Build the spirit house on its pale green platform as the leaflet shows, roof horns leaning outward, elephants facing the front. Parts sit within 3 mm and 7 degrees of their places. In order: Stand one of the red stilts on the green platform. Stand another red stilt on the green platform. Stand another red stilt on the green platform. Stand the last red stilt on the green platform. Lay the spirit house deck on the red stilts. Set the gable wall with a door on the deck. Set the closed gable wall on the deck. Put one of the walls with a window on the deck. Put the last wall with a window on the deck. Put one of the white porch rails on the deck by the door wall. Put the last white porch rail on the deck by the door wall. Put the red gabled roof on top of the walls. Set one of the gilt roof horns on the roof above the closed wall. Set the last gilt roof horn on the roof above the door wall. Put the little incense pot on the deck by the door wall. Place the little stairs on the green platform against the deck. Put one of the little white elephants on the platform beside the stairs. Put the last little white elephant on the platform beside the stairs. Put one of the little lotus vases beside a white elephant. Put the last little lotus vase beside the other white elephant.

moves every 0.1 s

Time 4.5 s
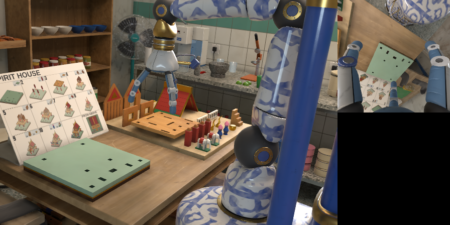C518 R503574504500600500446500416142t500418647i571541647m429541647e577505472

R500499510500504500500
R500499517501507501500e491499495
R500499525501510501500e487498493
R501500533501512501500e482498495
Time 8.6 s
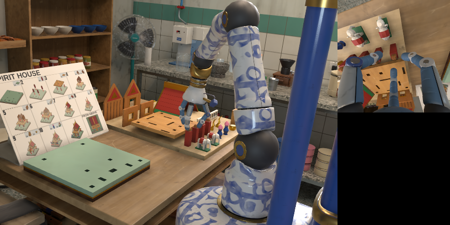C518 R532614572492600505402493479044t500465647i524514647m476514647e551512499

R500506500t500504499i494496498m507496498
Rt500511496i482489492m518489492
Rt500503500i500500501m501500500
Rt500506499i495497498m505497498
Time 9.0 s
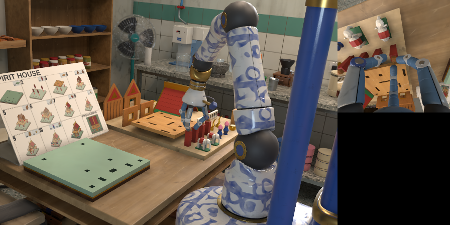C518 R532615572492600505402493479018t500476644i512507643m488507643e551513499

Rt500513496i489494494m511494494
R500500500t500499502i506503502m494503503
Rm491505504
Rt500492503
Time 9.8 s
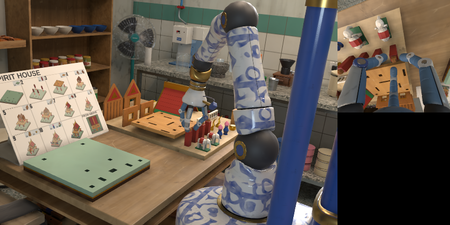C518 R532616572492600505402493479032t500475647i521512647m479512647e551513500

R502513498
R501514499
R500510499
hold
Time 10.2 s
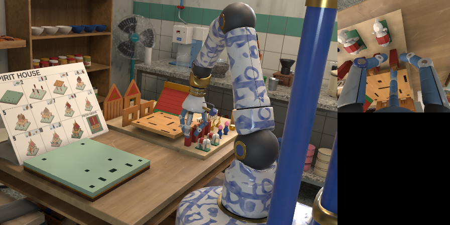C518 R532621571492600505402494479032t500475647i521512647m479512647e550514502

hold
Rt500503500i497499500m502499500
Rt500506500i495498500m504498500
hold
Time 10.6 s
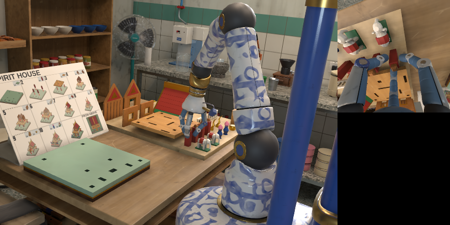C518 R532621571492600505402494479026t500479647i518511647m481511647e550514501

Rt500506500i495498500m504498500
Rt500506500i496497500m504497500
Rt500501500i498499500m504497500
Rt500503498i496497498m504497498
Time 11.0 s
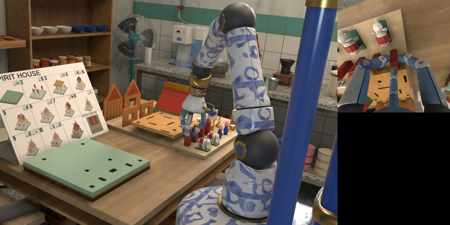C518 R532621571492600505402494479021t500482648i516510647m483510648e550514501

Rt500507496i492495495m508495495
Rt500510495i489493493m511494493
Ri489494494
Ri490494495m510494495
hold
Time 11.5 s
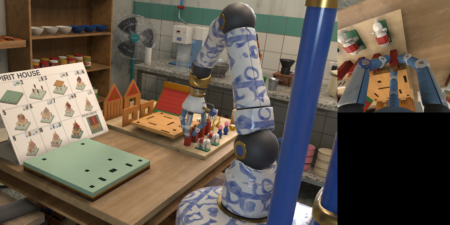C518 R532621571492600505402494479019t500483646i515509646m484509646e550514501

hold
R500493500
R500486500
R499483499
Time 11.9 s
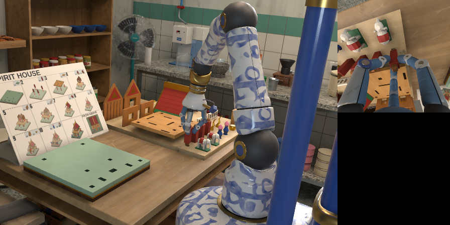C518 R532617571492600505402494479019t500483646i515509646m484509646e551513500

R496485497
R487488491
R476490483500499500500
R463491474
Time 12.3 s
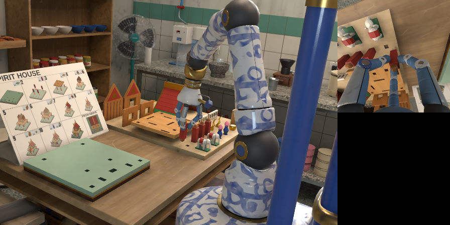C518 R525613566492600505403494479019t500483646i515509646m484509646e551511496

R453492467
R447493466
R445495467
R443496469
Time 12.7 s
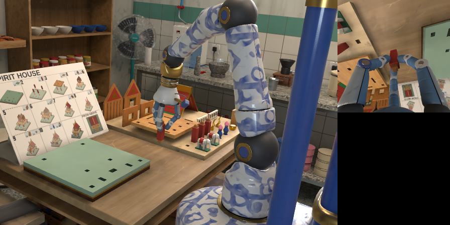C518 R503610552493600505403494478019t500483646i515509646m484509646e548509489

R442497471
R442497473
R441498474
R441498475
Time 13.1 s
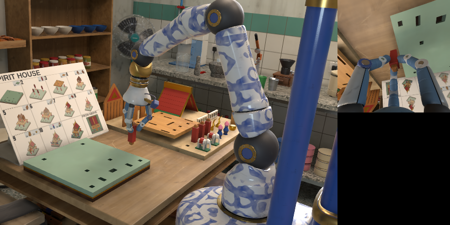C518 R479609540493600505402494479019t500483646i515509646m484509646e539511487

R441499476
R440499477
R440499477500499501500
R440499477
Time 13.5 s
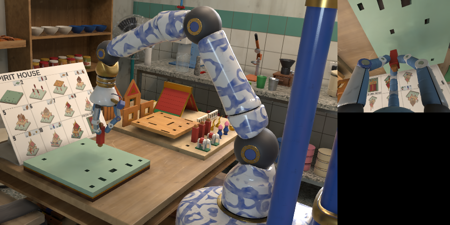C518 R454609530493600505403494478019t500483646i515509646m484509646e526518488

R441499477
R441500477
R441500478
R444501479
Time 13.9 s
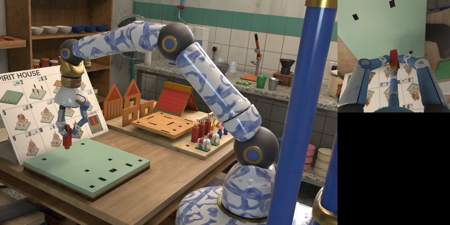C518 R433608521493600505403494478019t500483646i515509646m484509646e510529487

R450502481
R464506486
R478509492i491493495m509493495
R490508497
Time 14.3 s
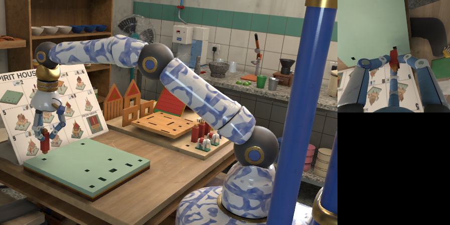C518 R416611515493600505403494478019t500483646i515509646m484509646e499543486

R496505499499500501500
R500503500
hold
hold
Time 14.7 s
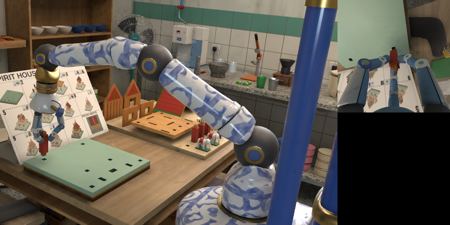C518 R416612515492600504403493478019t500483646i515509646m484509646e498544487

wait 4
R500501500
R500502500501500499500
R500504500501500498500
R499505499
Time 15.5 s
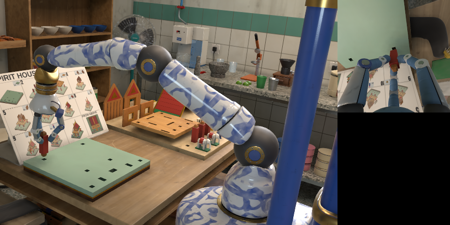C518 R416613515494600505403495478019t500483646i515509646m484509646e497545486

R500505500500500499500
R500504500
R500504500
R500505500
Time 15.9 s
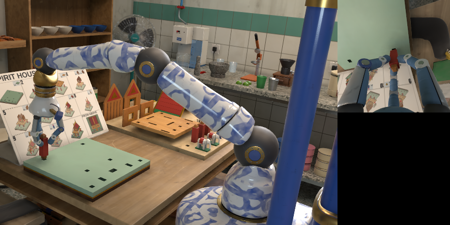C518 R416615515494600505403496478019t500483646i515509646m484509646e497546486

R500505500
R500505500
R500504500
R501504500
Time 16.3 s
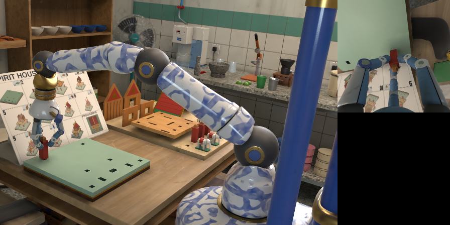C518 R416618514494600505403496478019t500483646i515509646m484509646e496546487

R501504500
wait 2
R500499500t500507497i494495497m507495497
Rt500502499i498498499m502498499
Rt500499500i501500500m499500500
Rt500499500i501501500m499501500
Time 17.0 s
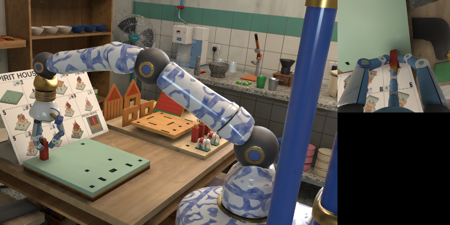C518 R416618514494600505403496478021t500481647i516509646m484509646e496546487

Rt500498500i501501500m498501500
Rt500498500i502501500m498501500
Rt500495500i504502500m496502500
Rm497502500
hold
R500498500
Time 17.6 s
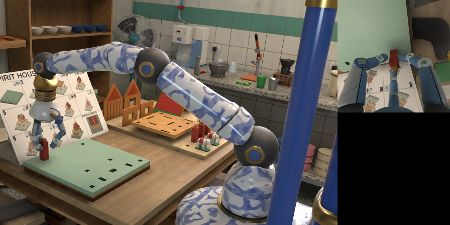C518 R416618514494600505403496478031t500476647i520512646m479512646e496546486

R500488500
R502478500
R510476502i501500500
R520480504
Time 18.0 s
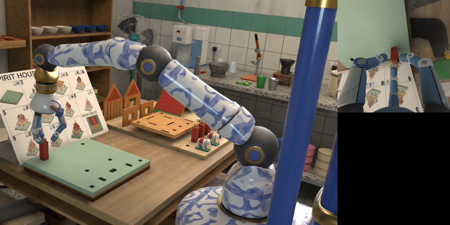C518 R417611515494600505403496478032t500475647i521512646m479512646e498543486

R534481508500500499500
R545479513499500499500
R553480517499500499500
R556483520
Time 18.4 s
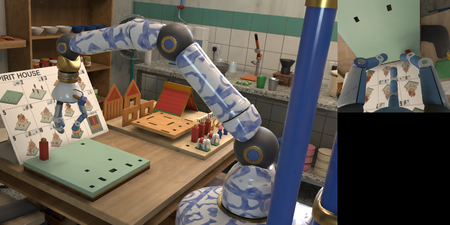C518 R434603520494600505403496478032t500475647i521512646m479512646e512527487

R556487522499500498500e536472498
R556489525
R556492528
R555495529499501498500
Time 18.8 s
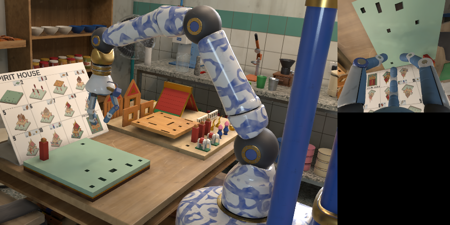C518 R458599530495600504403496478032t500475647i521512646m479512646e528516486

R555498530
R554499530
R554501531
R553503532499500498500
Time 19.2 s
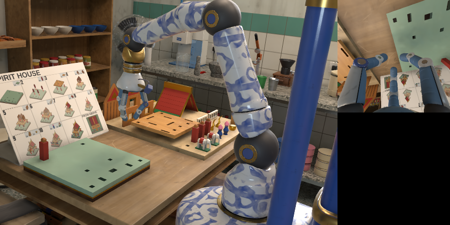C518 R480599543496600503402497479032t500475647i521512646m479512646e539512487

R552505533
R551506533
R551507532
R551509533499501499500
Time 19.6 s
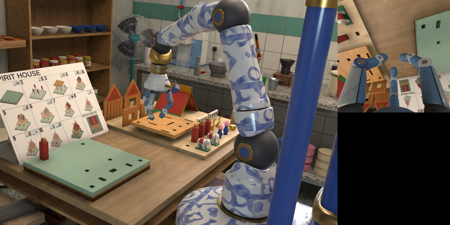C518 R502601557497600502402498479032t500475647i521512646m479512646e545511491

R551511533
R551512534
R551512533500500499500
R550514532
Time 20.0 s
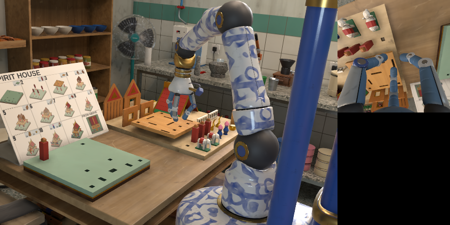C518 R523606571498600500402498479032t500475647i521512646m479512646e548513499

R544514529
R536513524500500499500
R523514516
R513515508
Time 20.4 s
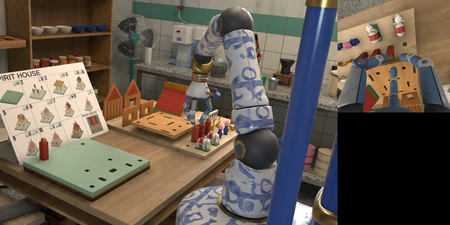C518 R538612581499600499402499479032t500475647i521512646m479512646e550517508

R506511503
R502506501
hold
hold
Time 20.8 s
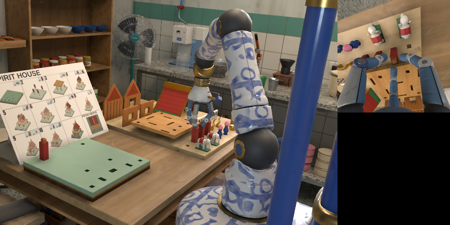C518 R540615582499600500402499479032t500475647i521512646m479512646e550518509

hold
hold
hold
R500505500
R500511500501500500500
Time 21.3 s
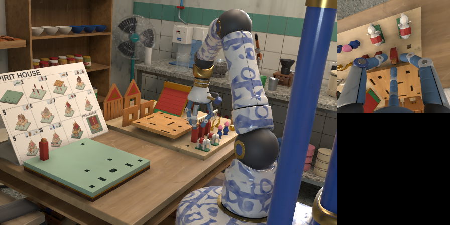C518 R540616582499600500402499479032t500475647i521512646m479512646e550518509

R500514500
R500513499
R500509500
hold
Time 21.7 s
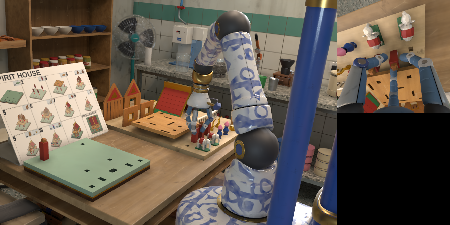C518 R540621582499600501402500479032t500475647i521512646m479512646e549519511

hold
Rt500503500i498499500m502499500
Rt500506500i496498500m504498500
hold
Rt500506500i496498500m504498500
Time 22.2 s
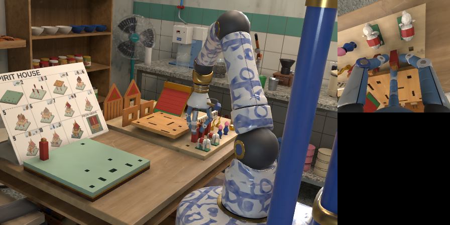C518 R539621582499600501402500479025t500480647i519510646m482511646e549519511

Rt500506500i496498500m504498500
Rt500503500i496498500m504498500
Rt500503499i497498499m502498499
Rt500506496i493496496m506496496
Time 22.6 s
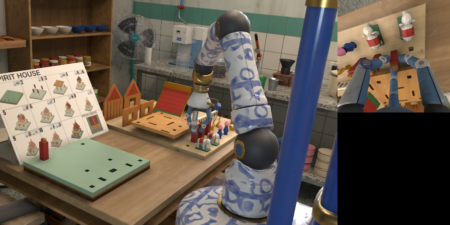C518 R540621582499600501402500479021t500483648i517510647m484510647e549519511

Rt500509495i490494494m510494494
Rt500509495i489493494m511493494
Ri490493495m510494495
hold
hold
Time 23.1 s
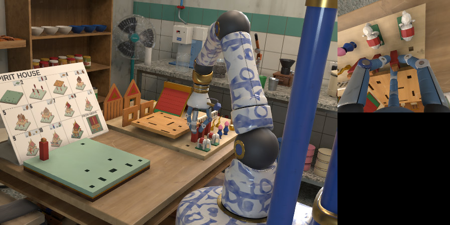C518 R539621582499600501402500479019t500483646i516510646m484509646e549519511

R500493500
R500486500
R499483499
R497483498
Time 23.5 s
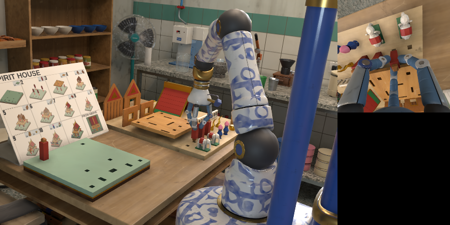C518 R539617582499600501402500479019t500483646i516510646m484509646e550518509

R489481495
R480477491
R466475484
R456474479
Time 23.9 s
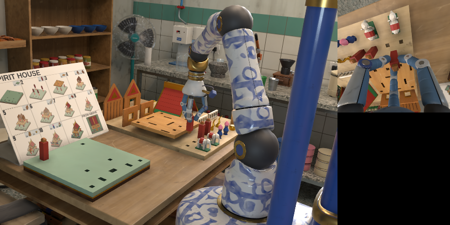C518 R531608578499600501402500479019t500483646i516510646m484509646e549515504

R449480476
R446489476
R443499479
R442505481500499500500
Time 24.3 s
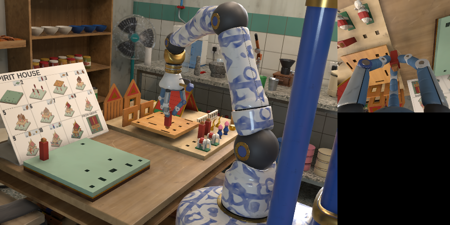C518 R509602568500600501402500479019t500483646i516510646m484509646e543514498

R442508483e474509500
R441509484e471512501
R441508485
R441507486
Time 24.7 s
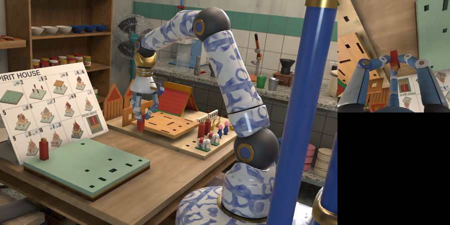C518 R485606561500600501402501478019t500483646i516510646m484509646e532519499

R441506486
R440505486500499501500
R440503487
R441503488
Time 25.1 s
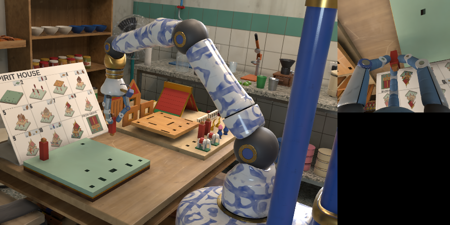C518 R460608555500600501403501478019t500483646i516510646m484509646e518528501

R445503488
R454503490
R468505493
R480509496
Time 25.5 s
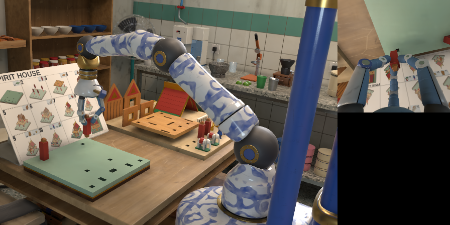C518 R442609551500600501403500478019t500483646i516510646m484509646e506541502

R491509499t500508497i491492495
R497506500
R501502500500500501500
R501500500
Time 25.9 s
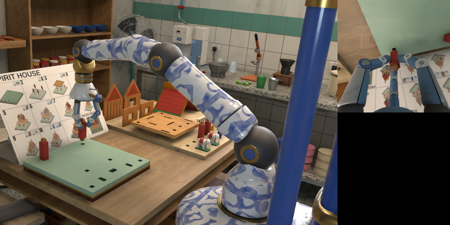C518 R438612550499600501403500478019t500483647i516509646m485509646e505543503

hold
hold
hold
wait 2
R500501500
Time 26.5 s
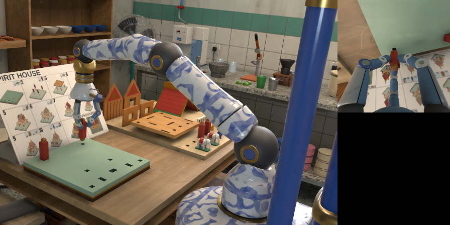C518 R438612550499600501403499478019t500483647i516508646m485509646e505543503

R500503500499501499500t500509496i490494495m508493496
R500504500499502499500
R501505501499502499500
R501504500499502499500
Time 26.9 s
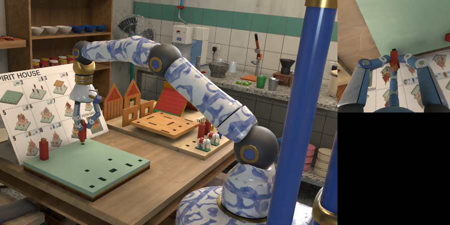C518 R438614550500600500402500480019t500483647i516509646m484509646e504545503

R500504500
R500505500
R500505500
R500505500
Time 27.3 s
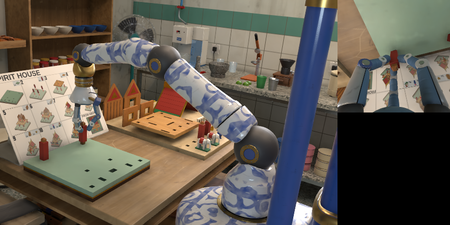C518 R438616550501600500402501481019t500483647i516509646m484509646e504546504

R500505500
R501504500
R501504500
R500503500
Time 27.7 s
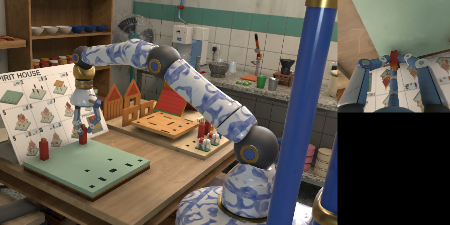C518 R439618550501600500402501481019t500483647i516509646m484509646e504546504

R500502500
hold
hold
R500500500t500507497i493495496m507496497
R500499500t500502499i498498499m502498499
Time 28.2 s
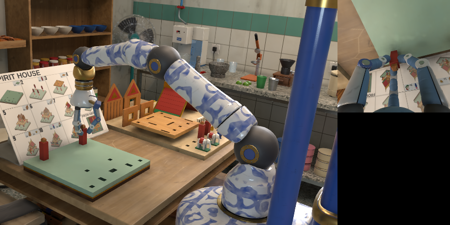C518 R439618550501600500402501481019t500483647i516509646m484509646e504546504

Rt500499500i501500500m499500500
Rt500499500i501501500m499500500
Rt500498500i502501500m498501500
Rt500498500i502501500m498501500
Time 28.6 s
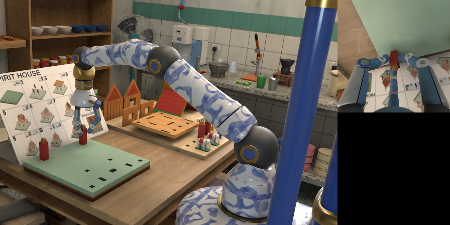C518 R438618550501600500402501481024t500480647i518510646m483510646e504546504

Rt500494500i504502500m496502500
Rt500495500i503502500
hold
R500498500m499501500
